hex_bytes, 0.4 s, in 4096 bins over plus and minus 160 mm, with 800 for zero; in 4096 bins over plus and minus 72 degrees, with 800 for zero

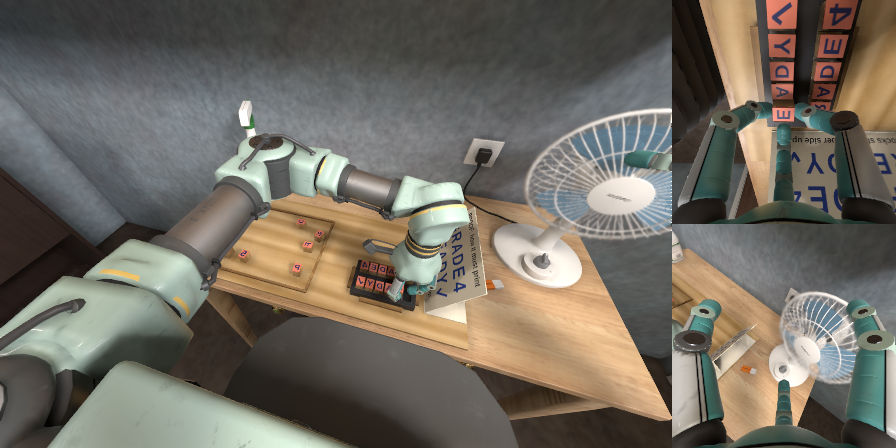R 418 159 239, -11 41 91, 99 15 6, 142, tips 0 -82 147, 71 41 147, -71 41 147. L 149 488 264, 0 100 0, -24 0 97, 23, tips 0 20 147, 19 -11 147, -14 -8 145. Base. Head 16 47. Camera 547, 0 73 68, 100 0 0

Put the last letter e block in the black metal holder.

8008008008008008000008008008008008008008008008008037F484E8037F37EFF27800800800800800800800800800800800800800800
